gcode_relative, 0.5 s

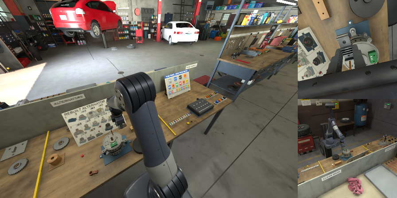R 494 67 221, 0 0 -100, -100 0 0, 25. Base. Camera 15 111 821, 67 -39 -63, -50 -87 0

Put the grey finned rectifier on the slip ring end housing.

G91 G1 X9.8 Y82.4 Z5.6 A0.0 B-0.1 C0.2 S0.0
